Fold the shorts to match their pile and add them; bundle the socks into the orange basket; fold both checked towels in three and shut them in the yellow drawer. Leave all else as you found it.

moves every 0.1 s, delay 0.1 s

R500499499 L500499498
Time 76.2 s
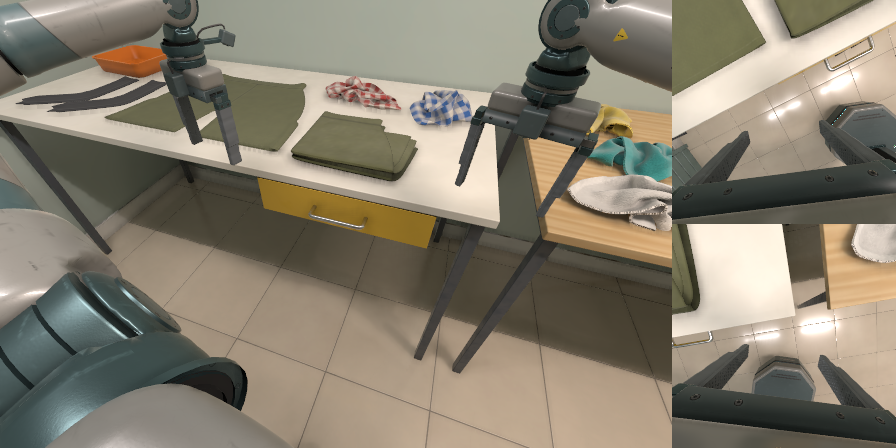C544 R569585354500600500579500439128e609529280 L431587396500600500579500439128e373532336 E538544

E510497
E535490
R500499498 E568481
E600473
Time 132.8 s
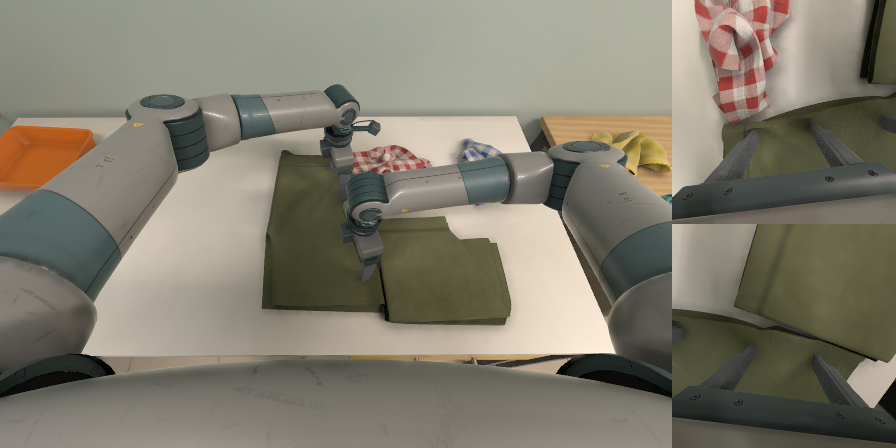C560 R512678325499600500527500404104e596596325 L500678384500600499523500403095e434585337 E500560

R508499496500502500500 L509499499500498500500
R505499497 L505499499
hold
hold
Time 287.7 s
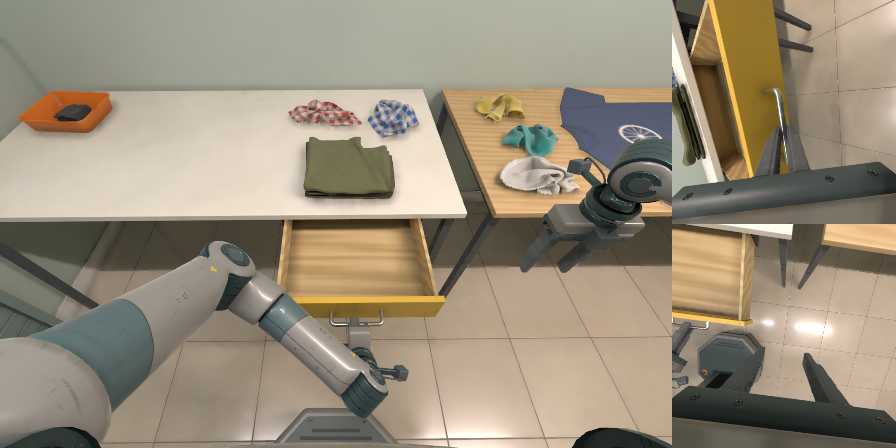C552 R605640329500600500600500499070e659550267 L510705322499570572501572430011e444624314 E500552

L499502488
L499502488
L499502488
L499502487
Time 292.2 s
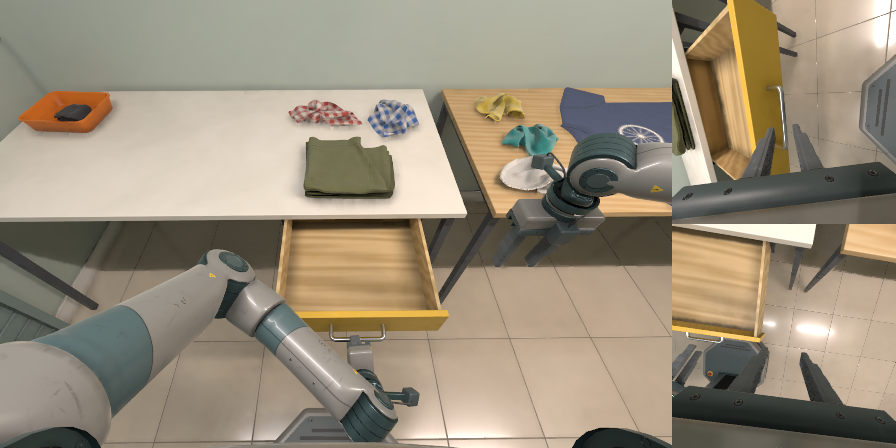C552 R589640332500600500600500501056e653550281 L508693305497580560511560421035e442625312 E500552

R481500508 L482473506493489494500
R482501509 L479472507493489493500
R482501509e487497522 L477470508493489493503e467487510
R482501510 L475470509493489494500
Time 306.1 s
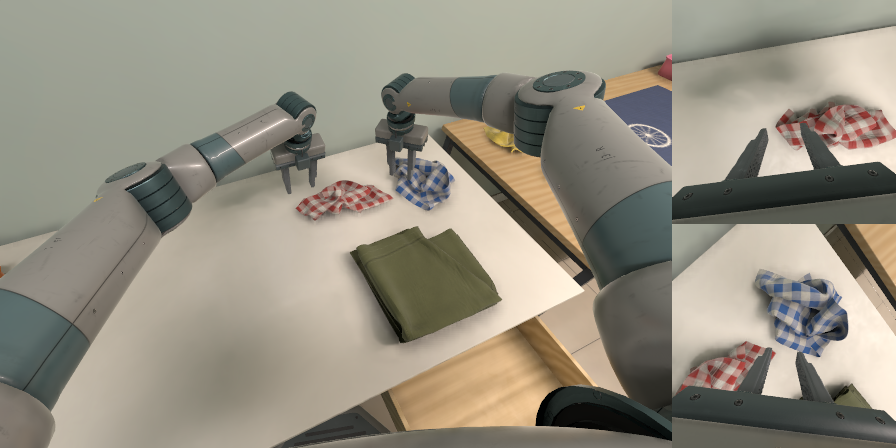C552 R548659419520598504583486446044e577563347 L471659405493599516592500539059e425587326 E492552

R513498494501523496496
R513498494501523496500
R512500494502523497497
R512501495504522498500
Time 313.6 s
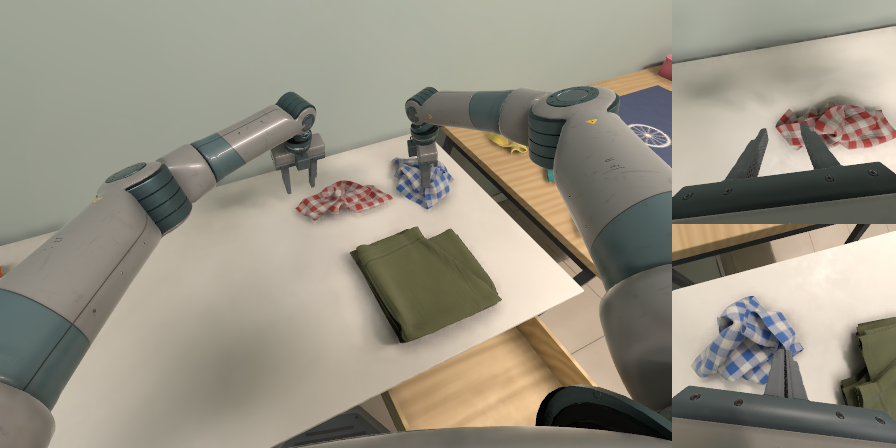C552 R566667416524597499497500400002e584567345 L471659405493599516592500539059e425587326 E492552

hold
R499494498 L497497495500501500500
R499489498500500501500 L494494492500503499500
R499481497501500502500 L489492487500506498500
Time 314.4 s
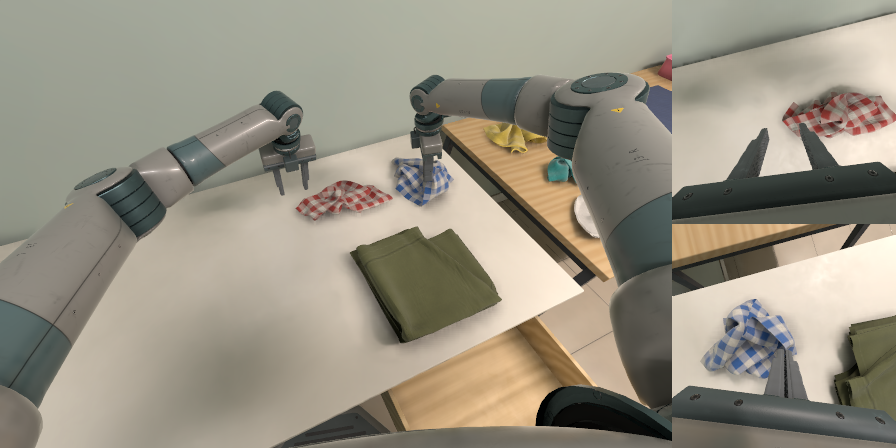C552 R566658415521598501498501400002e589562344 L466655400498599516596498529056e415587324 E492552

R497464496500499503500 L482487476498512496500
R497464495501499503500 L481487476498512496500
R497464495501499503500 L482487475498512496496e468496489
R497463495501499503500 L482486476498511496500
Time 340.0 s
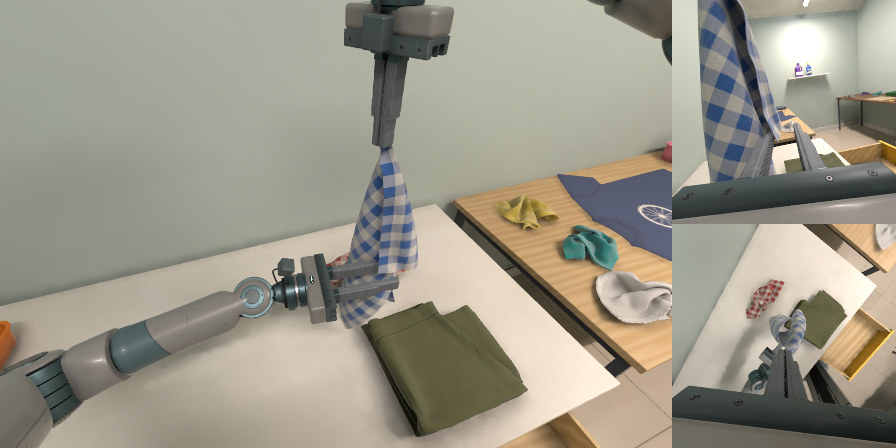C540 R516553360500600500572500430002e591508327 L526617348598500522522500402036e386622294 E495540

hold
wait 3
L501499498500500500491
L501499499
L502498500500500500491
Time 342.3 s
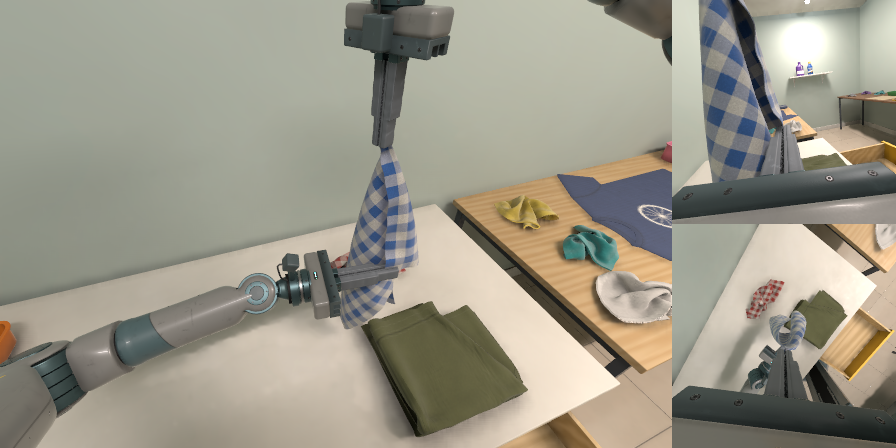C540 R516553360500600500572500430002e591508327 L528616350597500523523500403002e387620296 E495540

hold
hold
hold
R501499499500501501500 L496499498499500502500
R502499499500502502500 L491498498498500505500
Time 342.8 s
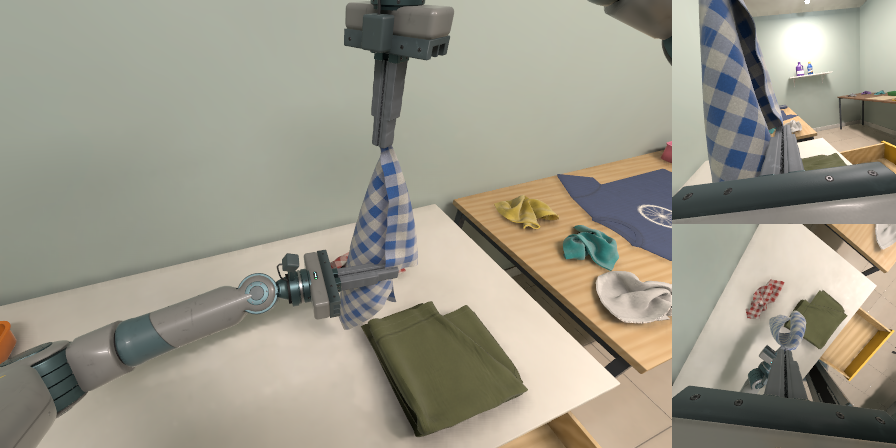C540 R516553360500600500572500430002e591508327 L528616350597500523523500403002e387620296 E495540

R504499500499503503500 L485497497497500507500
R505500500499503503500 L483497496497500509500
R505500500499504504500 L483497495497500510500
R505500500499503504500 L485496495497500510500
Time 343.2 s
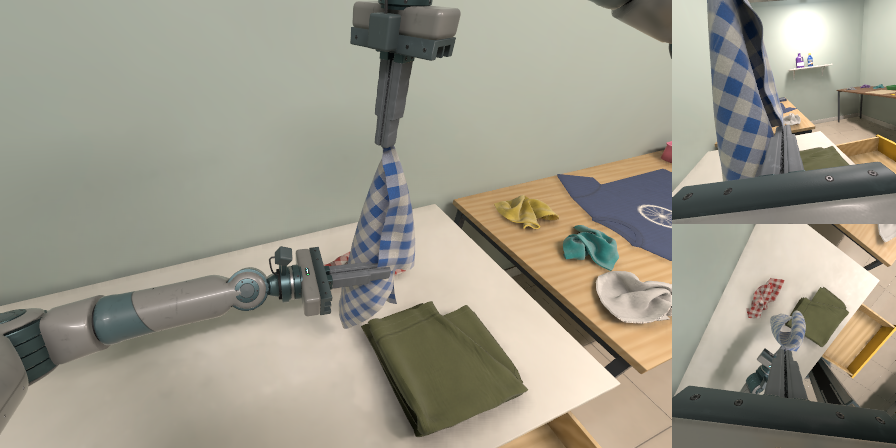C540 R517554360497600499569501428002e593509327 L523616350597509523523498403002e380606302 E495540

R505500500499503503500 L484496496497500509500e493412528
R505500500499503503500 L484497496497500509500e497429518
R504499500499504503500 L483496496497500509500e498439511
R505499500498505504500 L480495495496499512500e500434508
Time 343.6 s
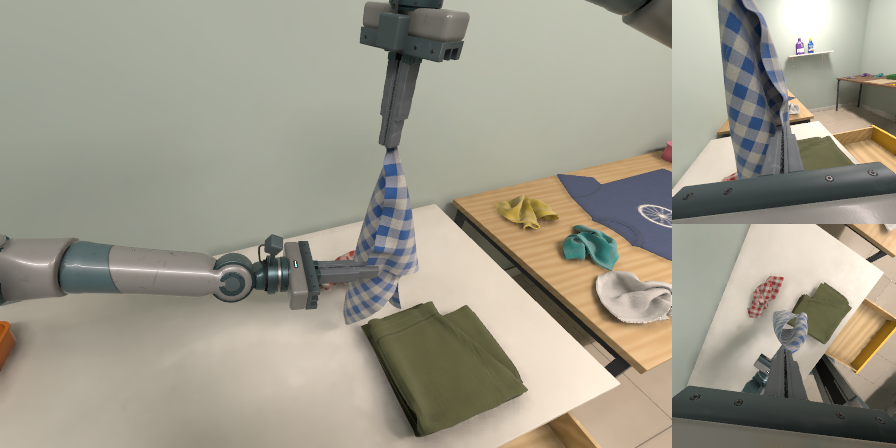C540 R518554361492600497566503425002e596510326 L517615349595520523524498403002e376575312 E495540

R506500500498505505500 L475493494495499515500e500423504
R508500501497506506500 L472490494495499517500
R509500501497507507500 L471489494494499518500
R509500501497507507500 L471487495494499518500
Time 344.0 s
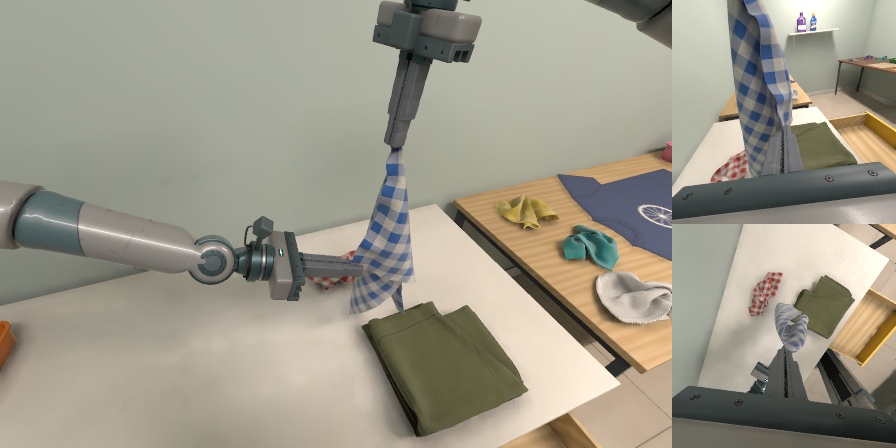C540 R521554361486599495560504420002e600512325 L508612348590537522525496403002e376549314 E495540

R508500502497507507500 L472486495494499518500
R508501501496506506500 L472484495495499518500
R508500502496506506500 L473482495495499519500
R508501501496507506500 L474480496495499519500
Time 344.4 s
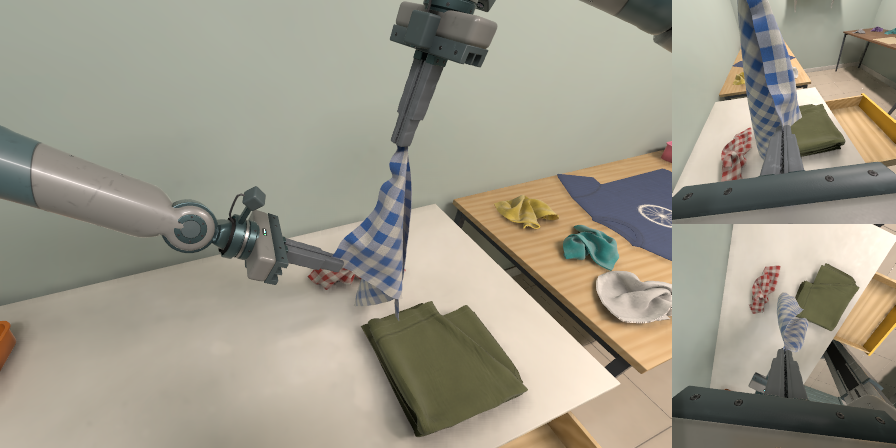C540 R524554363477597492553505415002e607517324 L497607347579558520528495404002e380517308 E495540

R508501501496507506500e512507496 L475478496494499518500
R508501501496507506500 L477476496494499518500
R507500501496506506500 L478475497495499518500
R507500502496506506500 L479473497495499518500e506474485
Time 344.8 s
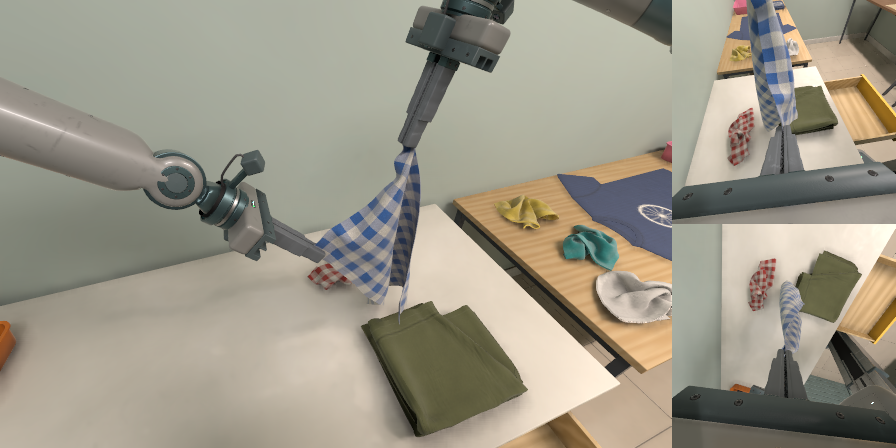C540 R527555364469595489545505411002e611519322 L489599346564575517530495405002e384500300 E495540

R508500502495506506500 L479472497495500518500e500485489
R508500502495507506500 L479470498495499518500e497493493
R507500502495507506500 L480469498495499518500e502494496
R507500501496506505500 L484468498495499518500
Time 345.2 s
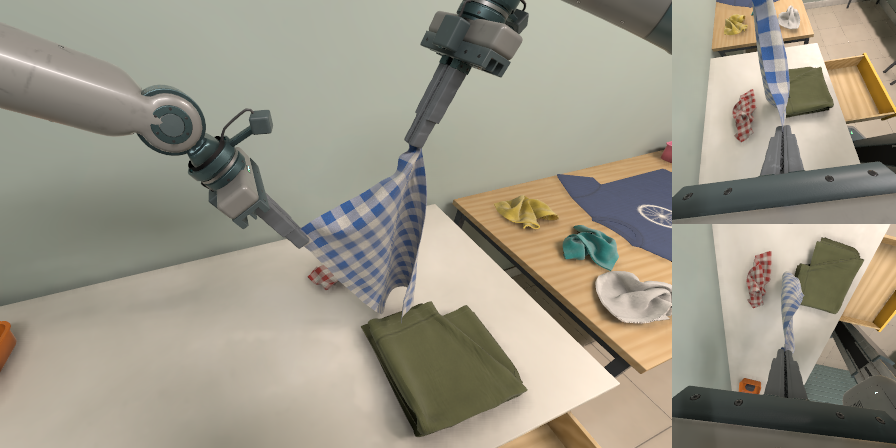C540 R529556365462591486538502407002e615522321 L481589346546588512532496405002e384495296 E495540

R508500501496505505500 L487467498495500518500
R508500501497503506500 L491466498495500517500
R508501501497502506500 L494466497495500517500
R507501501497501507500 L495465498495500517500e531483503
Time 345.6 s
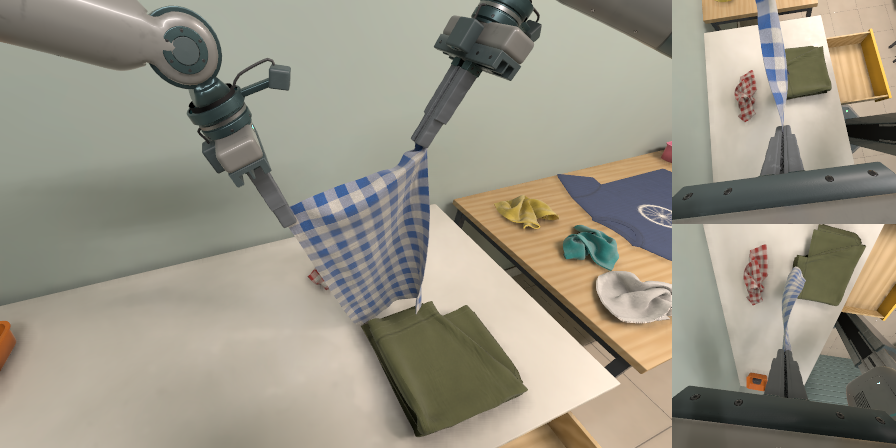C540 R532556366456588485534501406002e618525320 L478579345529595508533497406002e389489295 E495540

R506500502498500506500 L495464499496500517500e531486505
R505499502498500506500 L494466500496499516500e531488505
R504500501498500505500 L494469500496499514500e531487503
R504500500498500504500 L495475499497500511500
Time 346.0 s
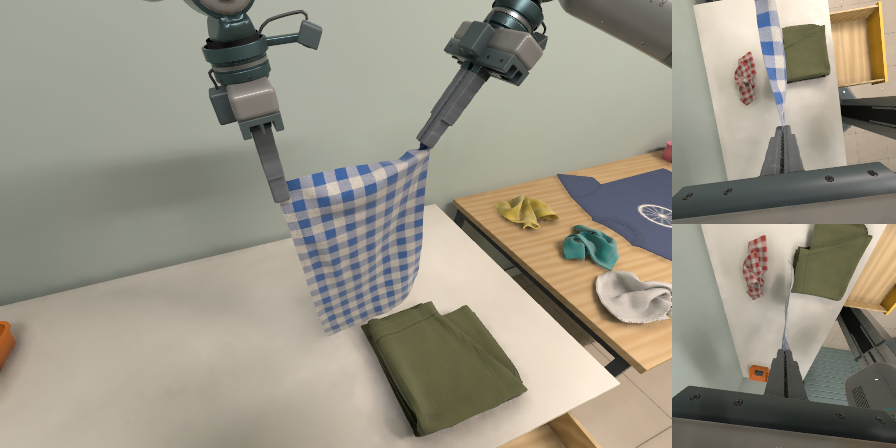C540 R534556367449584482534500406002e621529318 L476566346508600502534499406002e402482295 E495540

R503499500499500503500 L497480499498500509500
R501499499 L498488498
hold
L497498499
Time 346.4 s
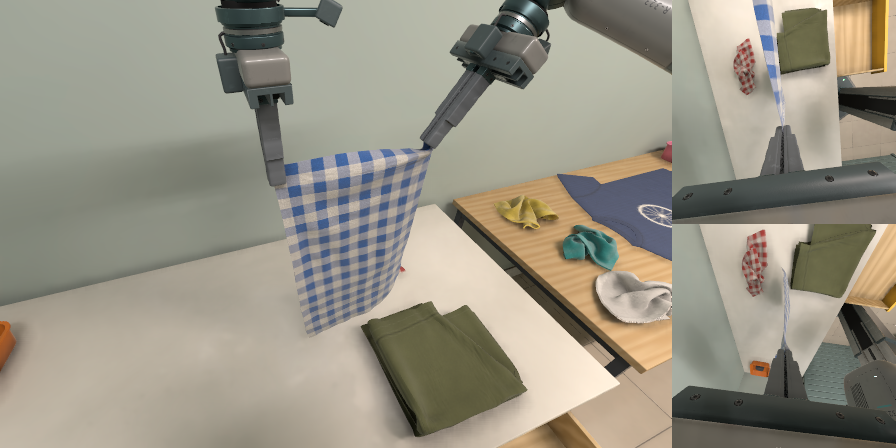C540 R535557367446582481534500406002e622530318 L475561346500600500534500406002e407479295 E495540

hold
hold
hold
hold
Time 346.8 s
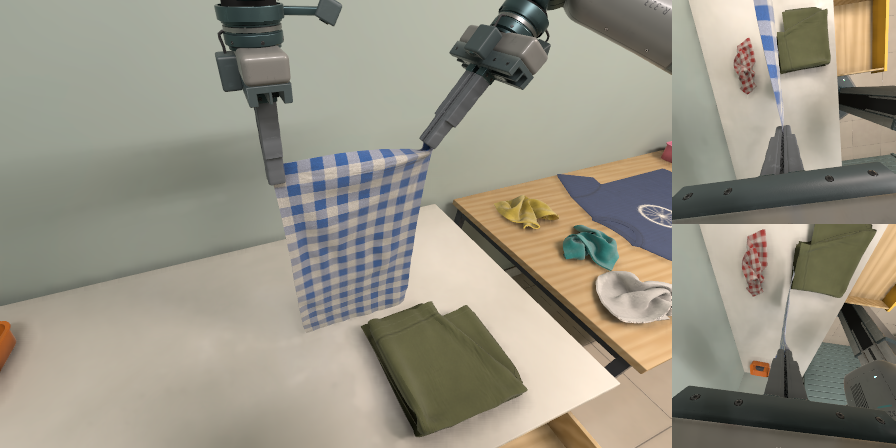C540 R535557367446582481534500406002e623530318 L475561346500600500534500406002e407479295 E495540

hold
hold
R498498499
hold
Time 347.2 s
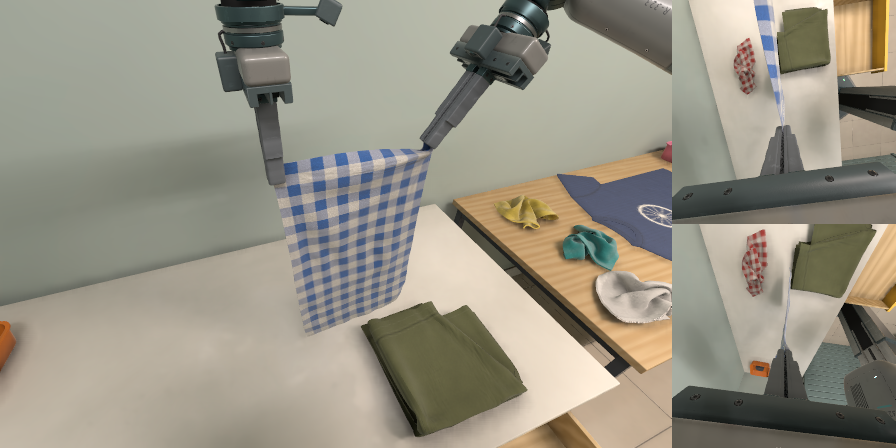C540 R535557367446582481534500406002e622530318 L475561346500600500534500406002e407479295 E495540

hold
R499499498
hold
hold
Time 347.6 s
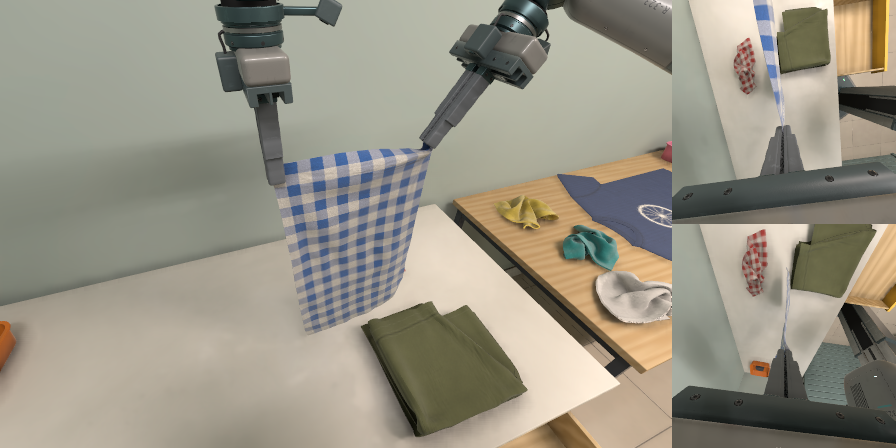C540 R535557367446582481534500406002e622530318 L475561346500600500534500406002e407479295 E495540

hold
hold
hold
hold
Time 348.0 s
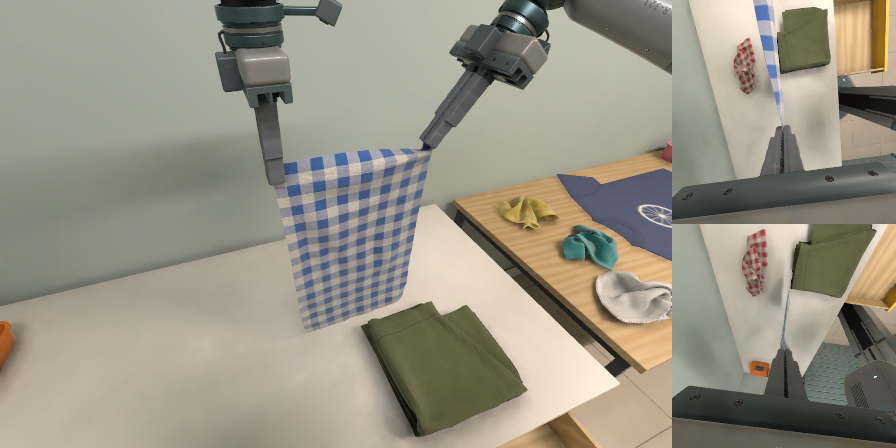C540 R535557367446582481534500406002e622530318 L475561346500600500534500406002e407479295 E495540

hold
hold
hold
hold
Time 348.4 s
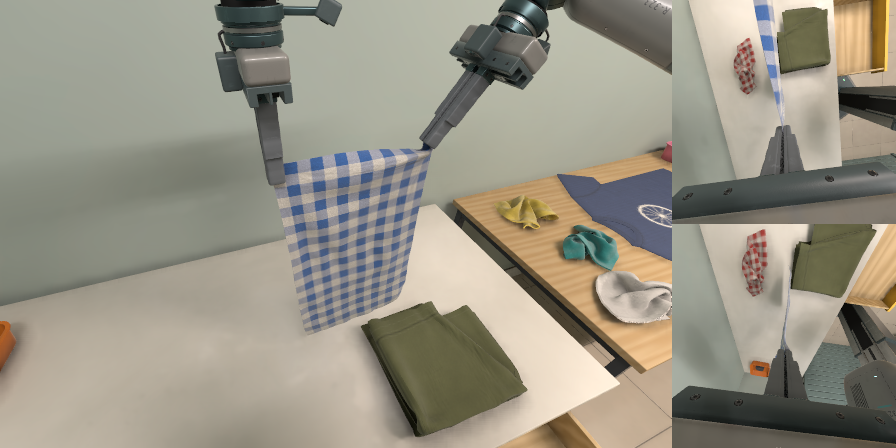C540 R535557367446582481534500406002e622530318 L475561346500600500534500406002e407479295 E495540

hold
hold
hold
hold
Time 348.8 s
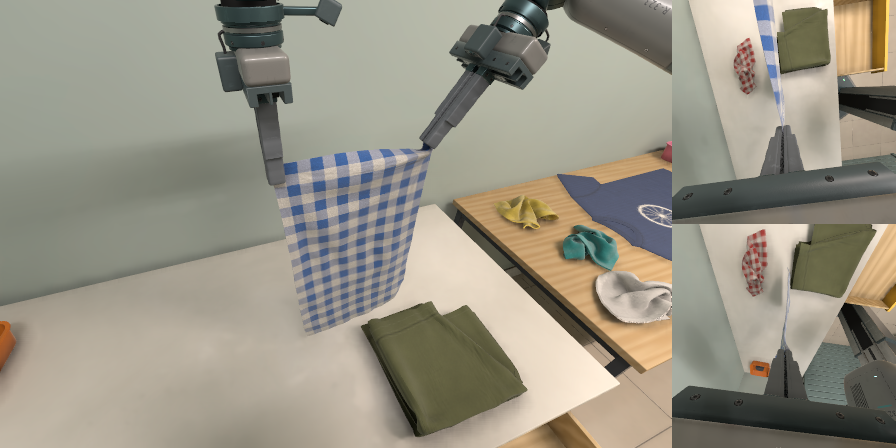C540 R535557367446582481534500406002e622530318 L475561346500600500534500406002e407479295 E495540

hold
hold
hold
hold
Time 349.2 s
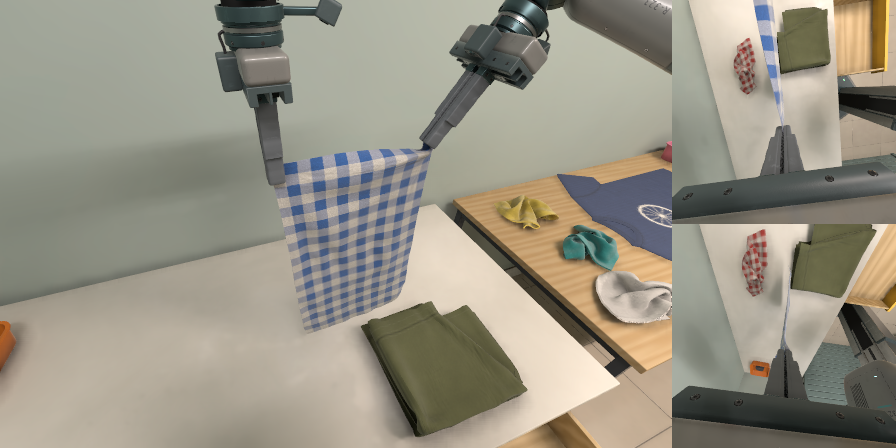C540 R535557367446582481534500406002e622530318 L475561346500600500534500406002e407479295 E495540

hold
B498498500
B492494500
B484488500
B476482500
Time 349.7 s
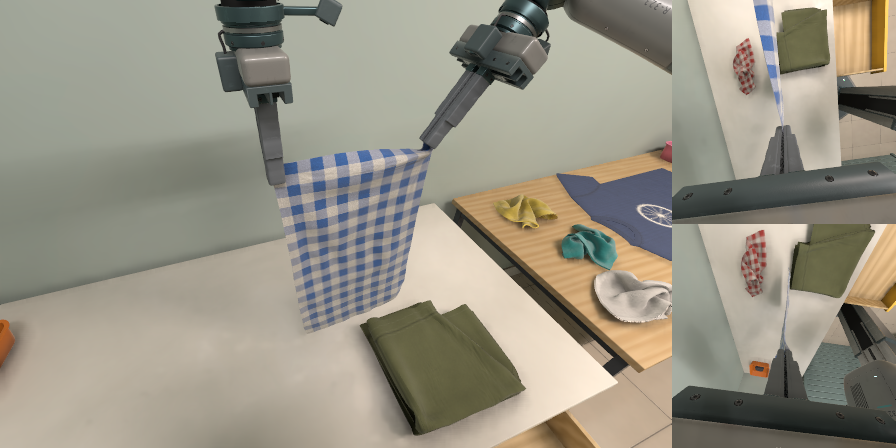C540 R535557367447582481534500406002e623530317 L475562345501600500534499406002e408479295 E495540

B468476500
B462471501
B456466501
B452463501
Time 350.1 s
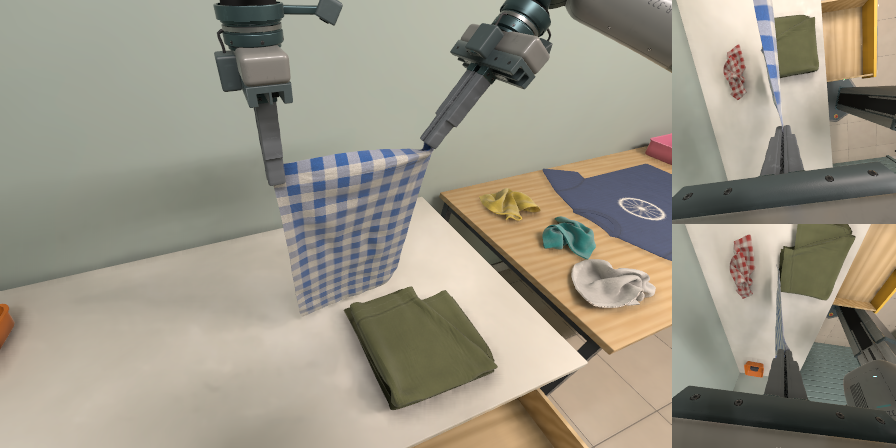C540 R535556366446582481534500406002e621530319 L475561345500600500534500406002e406479297 E495540

B448460500
B446459500
L499499498 B444458500
B444458501
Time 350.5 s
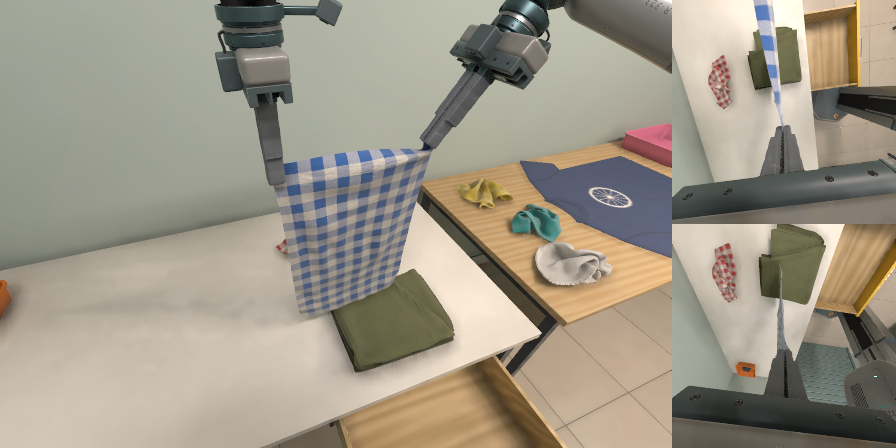C540 R535557367446582481534500406002e620530320 L475561346500600500534500406002e405479297 E495540

B445458501
B448460501
B451462500
B456466500
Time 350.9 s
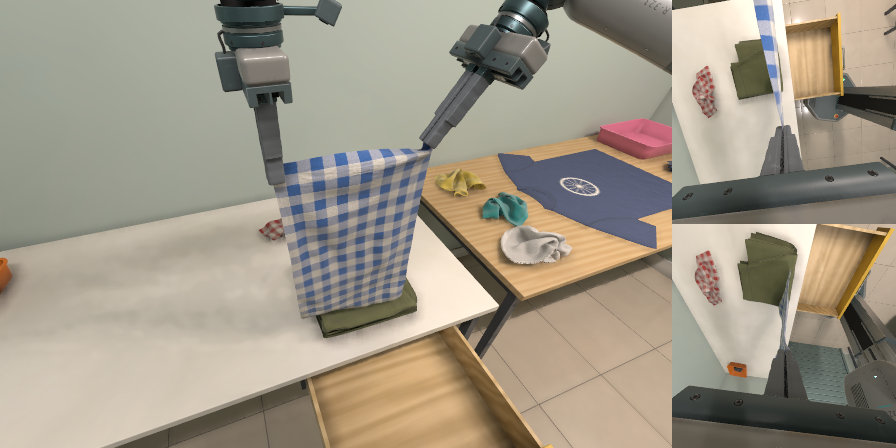C540 R535556367446582481534500406002e622530319 L475561346500600500534500406002e407479296 E495540

B461470500
B468476500
B475481500
B483487500
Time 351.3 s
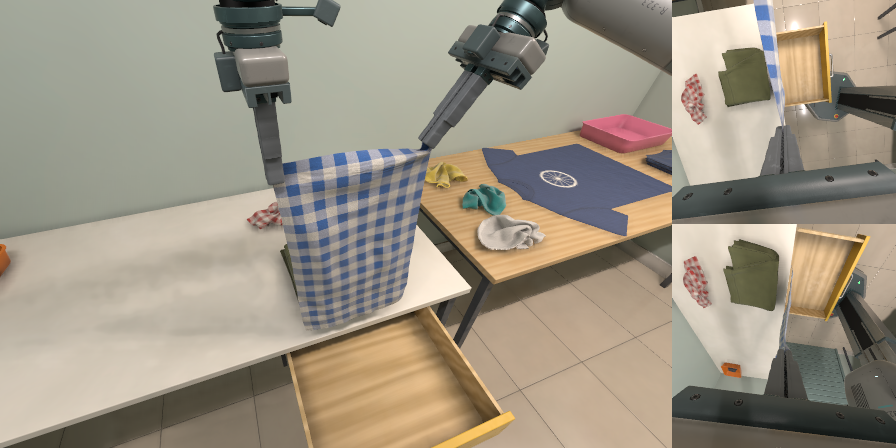C540 R534556368446582481534501406002e621530319 L475561346500600500534500406002e406479296 E495540

B491493500
hold
hold
hold
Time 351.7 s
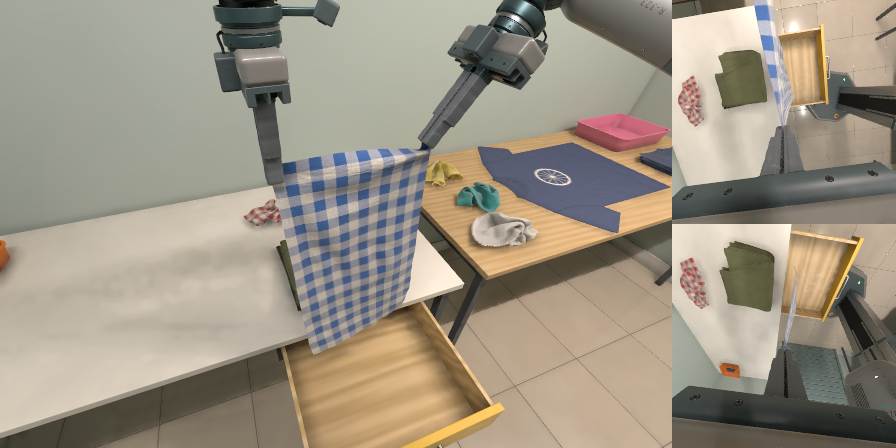C540 R535557368446582481534500406002e622530319 L475561346500600500534500406002e407479295 E495540

hold
hold
hold
R499499498
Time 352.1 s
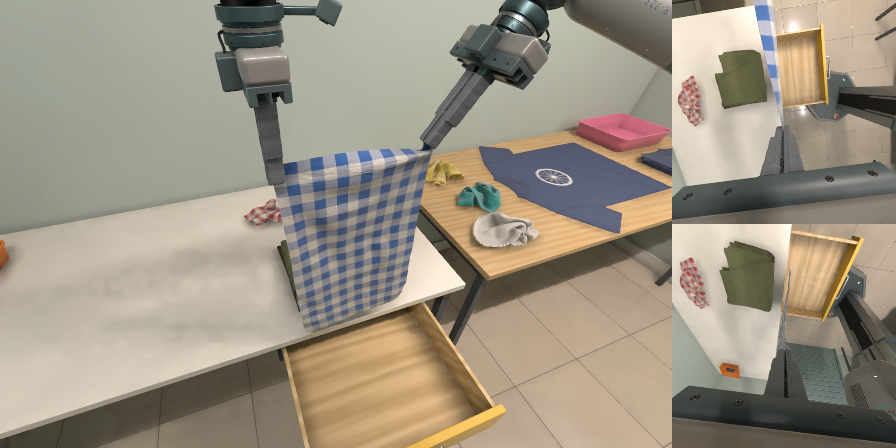C540 R535557367446582481534500406002e622530318 L475561346500600500534500406002e407479295 E495540

hold
E498510
E494532
E489554
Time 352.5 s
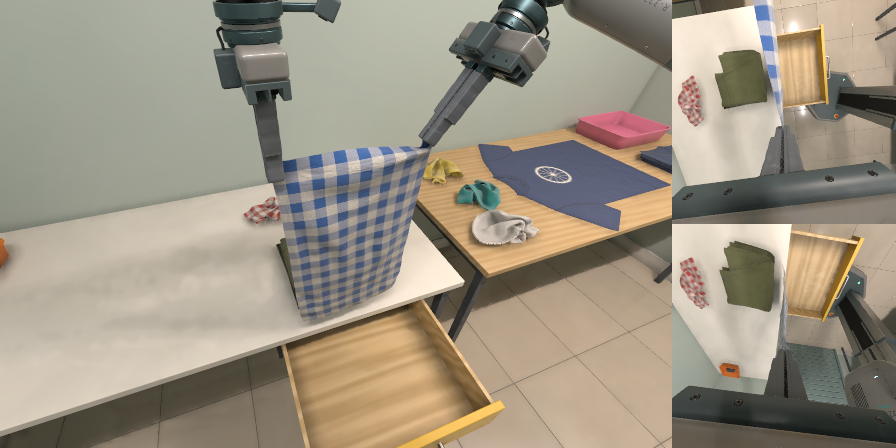C542 R534556368446582480535500406002e622529319 L474560346500600500535500406002e407478295 E495542

L499499498 E488561
E490547
R499499499
hold
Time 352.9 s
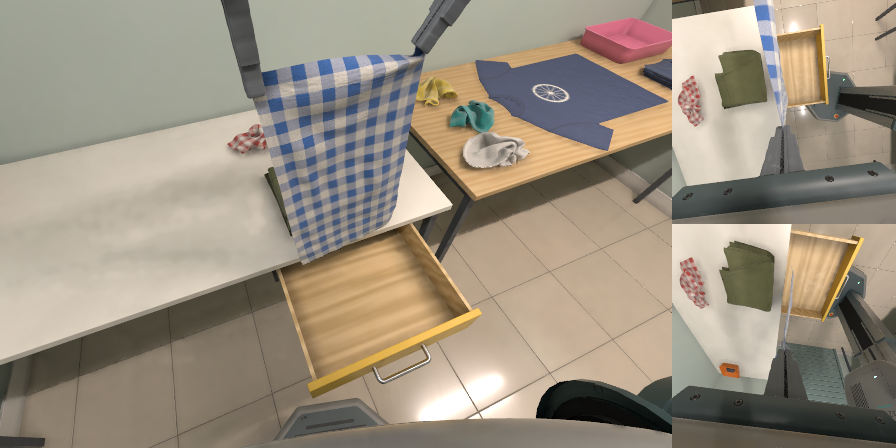C554 R528552371447582478538500408002e618525327 L469556347500600500539500408002e404474293 E492554

hold
hold
hold
hold
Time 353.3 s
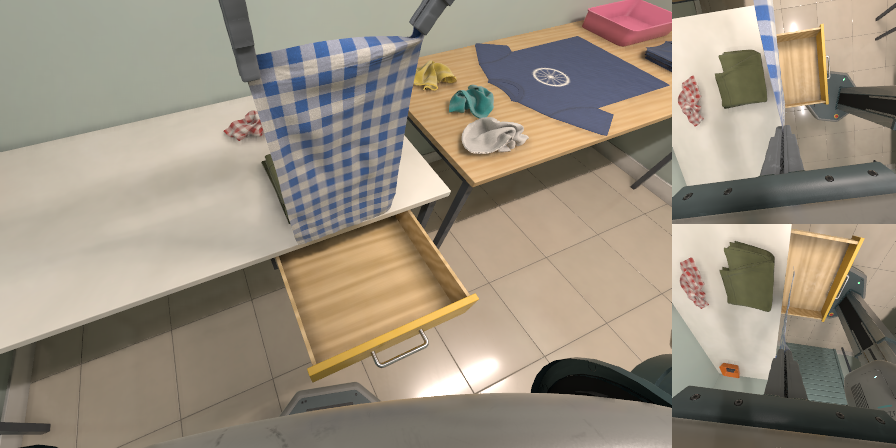C555 R527551372447582478539500408002e617525328 L469556347500600500539500408002e404474293 E492555

hold
hold
hold
hold
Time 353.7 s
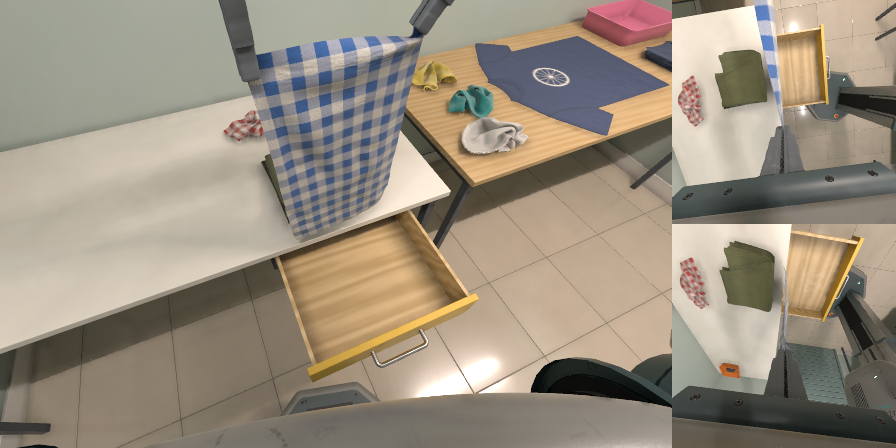C555 R527551372447582478539500408002e617525328 L469556347500600500539500408002e404474293 E492555

hold
hold
hold
hold
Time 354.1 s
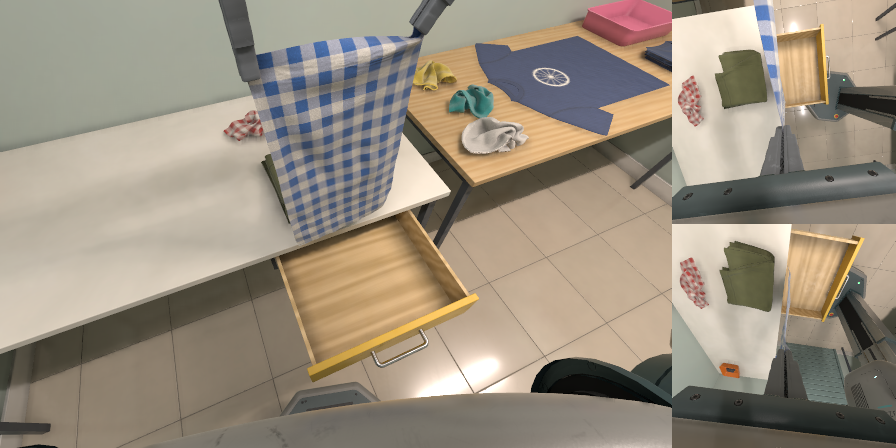C555 R527551372447582478539500408002e617525328 L469556347500600500539500408002e404474293 E492555

hold
hold
hold
hold
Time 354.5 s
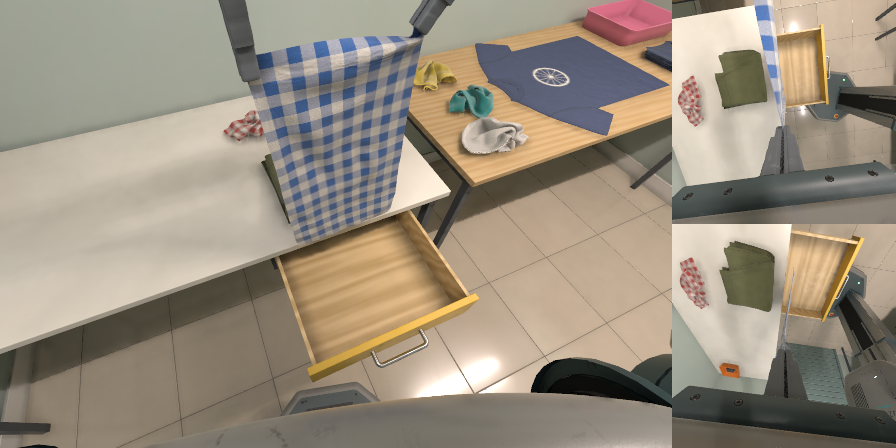C555 R527551372447582478539500408002e617525328 L469556347500600500539500408002e404474293 E492555

hold
hold
hold
hold
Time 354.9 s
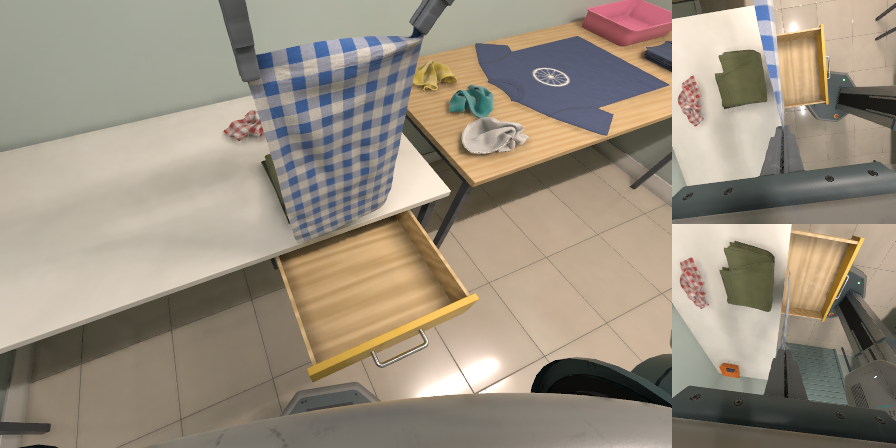C555 R527551372447582478539500408002e617525328 L469556347500600500539500408002e404474293 E492555

hold
hold
hold
R499501498 L499502498
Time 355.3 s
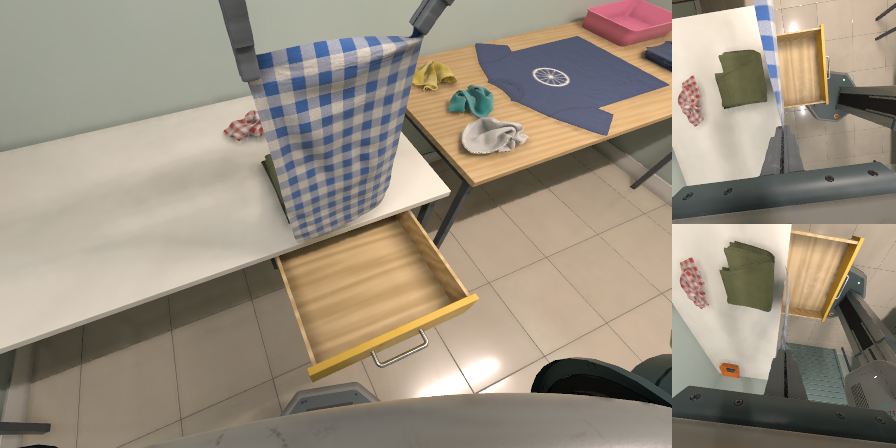C555 R527551372447582478539500408002e617525328 L469556347500600500539500408002e404474293 E492555

R499506498e497508502 L499507498e501510503
R499514499e497516502 L499515498e501518503
R499522499e497524502 L499522499e501525503
R499528499e498528502 L499528499e500529504
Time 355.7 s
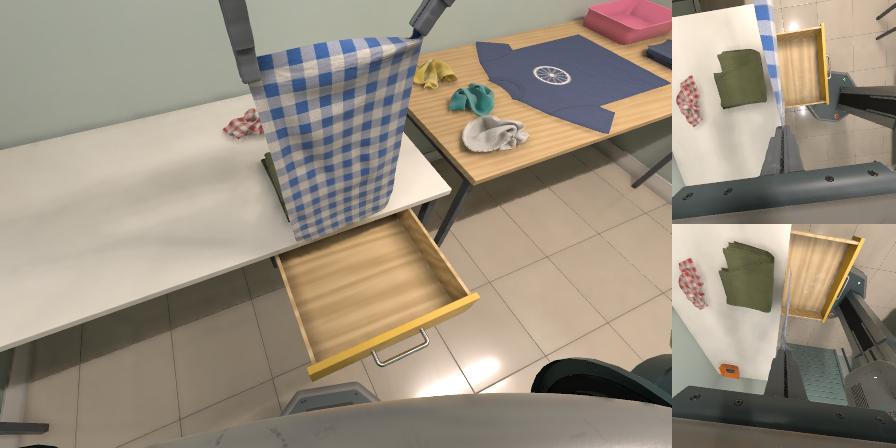C555 R527552372447582478539500408002e617524328 L469556347500600500539500408002e404473293 E492555

R499531499e499530502 L499531499e500530504
R499529498e498529502 L499529498e500530504
R499525498e498527502 L499526498e500528503
R499522498e497525502 L499523498e500527502
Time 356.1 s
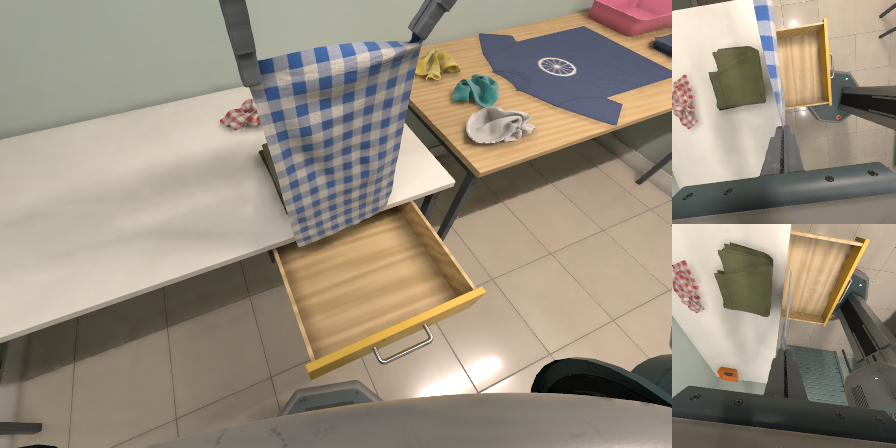C555 R527553372447582478539500408002e617525328 L469558347500600500539500408002e403473294 E492555

R499524498e497526502 L498525498e501527503
R499523498e497525502 L498524498e501527502
R499524499e497526502 L499524499e501527502
R499524499e497526502 L499524499e501528503
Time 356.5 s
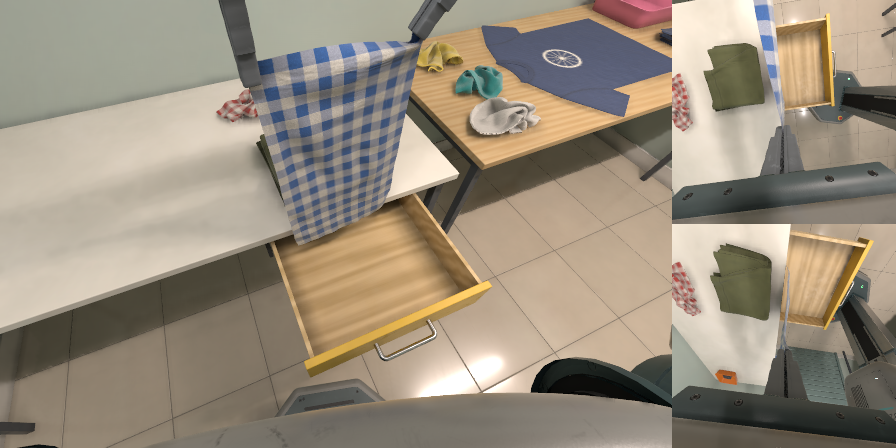C555 R527553372447582478539500408002e617526328 L469558347500600500539500408002e403474294 E492555

R499524499e497526502 L499524499e501528503
R499525498e498526502 L499525498e501528503
R499524498e498526502 L499524498e501527502
R499523498e498525502 L499524498e501527502
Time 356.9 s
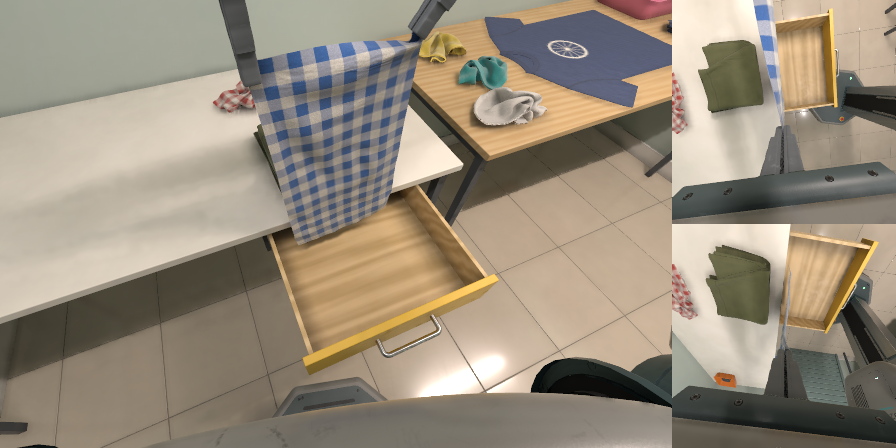C555 R527553372447582478539500408002e617526328 L469558347500600500539500408002e403475294 E492555

R500520499e497524502 L499520499e501526501
R500514499e496519502 L499514499e502522500
hold
L499502498
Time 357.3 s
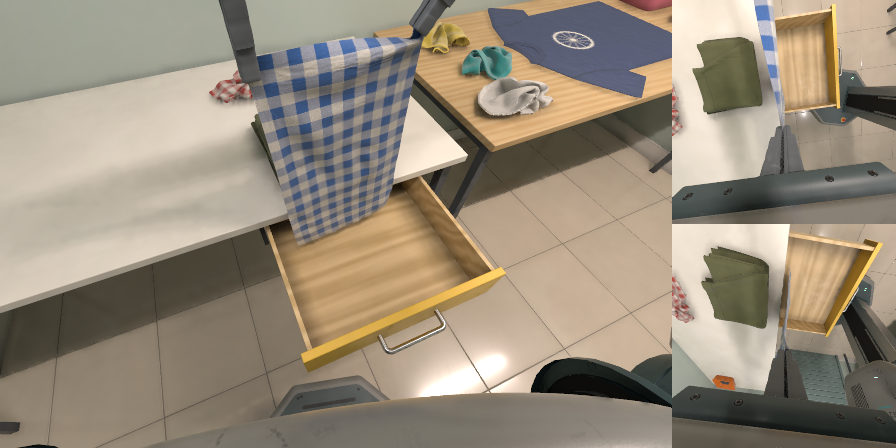C555 R527551372447582478539500408002e617525328 L469556348500600500539500408002e404474293 E492555

hold
hold
hold
R499500499
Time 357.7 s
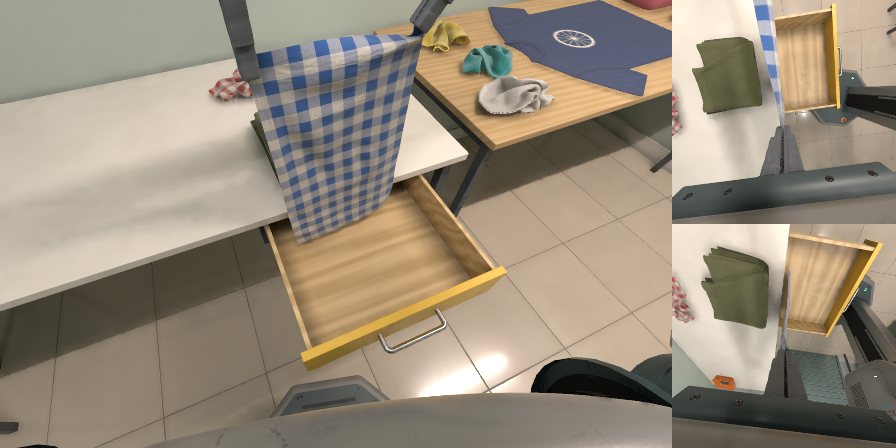C555 R527551372447582478539500408002e617525328 L469556347500600500539500408002e404474293 E492555

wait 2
R499502498 L499500498
R499508498 L499503498
R500514496 L499506497500501500500
R501518494499501500500 L500509495
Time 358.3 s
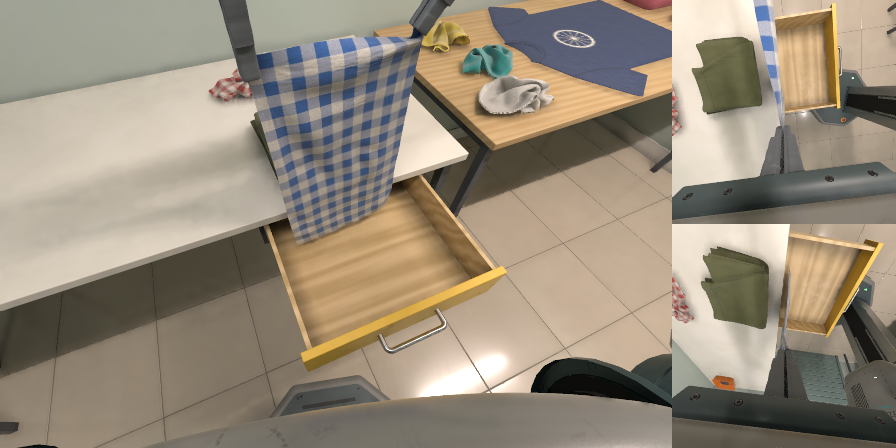C555 R527553372447582478539500408002e618526328 L469556347500600500539500408002e404474294 E492555

R504518487 L503511489
R508516479 L507512479
R511513471 L510511471e503494496
R512510468 L512509467e504492494
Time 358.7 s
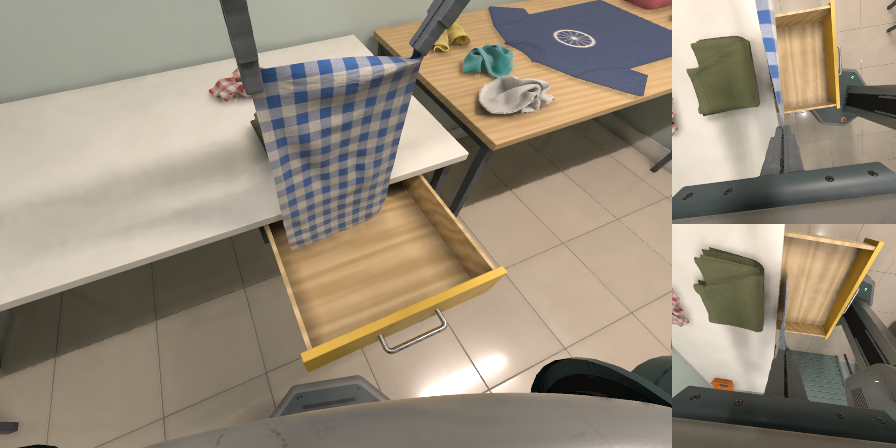C555 R529559367447582478538500408002e624530324 L470560343500600500538500408002e403474292 E492555

R512508467 L512509467e506492494
R512508468 L511509468e505494495
R511509470 L511510470e506495496
R511510471 L510510470e506495497
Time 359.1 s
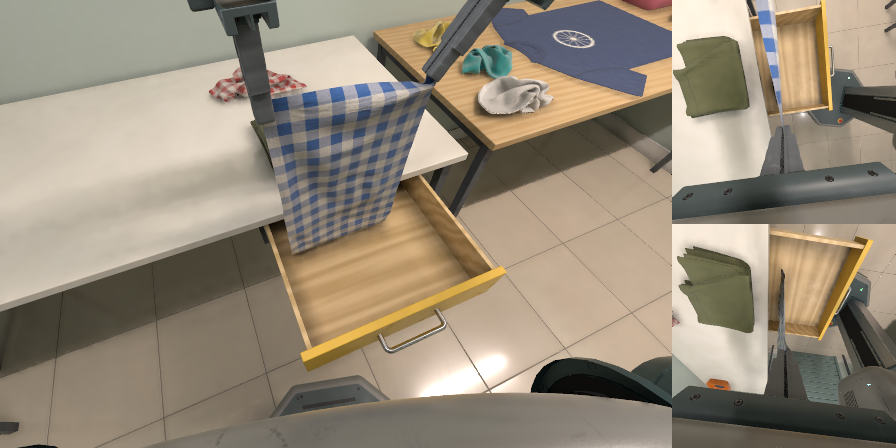C555 R533563358447582478538500407002e630532319 L474564334500600500538500408002e405471291 E492555

R511512471 L510512471e508495498
R510513471 L510514471
R510515472 L510516472
R510517473 L509517473
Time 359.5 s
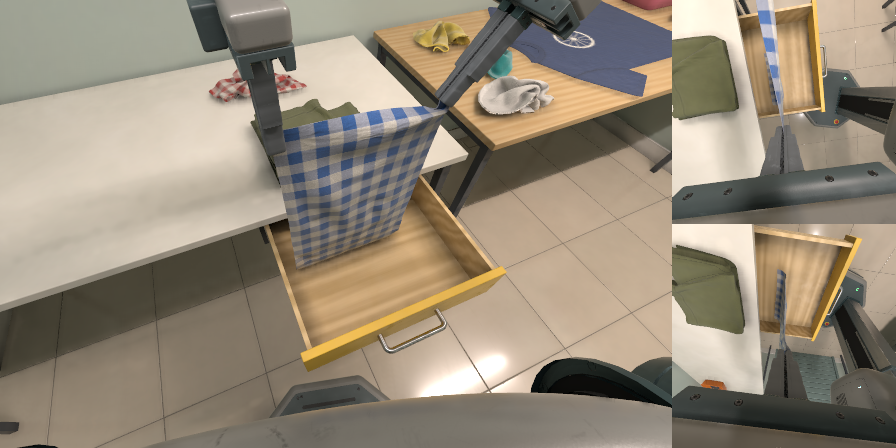C555 R537568347447582478538500408002e638536311 L479569323500600500538500408002e408468289 E492555

R510519475 L509519474
R509521475 L509521474e515497502
R509522475 L509522475e518497503
R509524475 L508524476e519498504
